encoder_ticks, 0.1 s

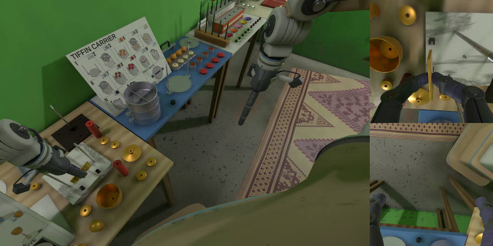R joints 132 62 -128 127 -78 14 30, 301 -387 229, 0 1 -100, -50 87 1, 126, tips 0 -74 146, 0 74 147. L joints 98 23 -114 100 -60 -1 20, 401 163 116, 7 -11 -99, 83 56 0, 0, tips 0 6 145, 0 -7 146. Torso joints 513. Base. Camera 85 -36 623, 52 -28 -81, -48 -88 0
3555,2755,586,3490,1157,2210,2390,126,0,-74,146,0,74,147,3158,2308,745,3187,1367,2040,2278,0,0,6,145,0,-7,146,513,0,0,2048

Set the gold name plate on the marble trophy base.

3556,2756,586,3490,1157,2210,2390,126,0,-74,146,0,74,147,3126,2304,730,3163,1395,2021,2222,0,0,-16,131,0,27,122,513,0,0,2048
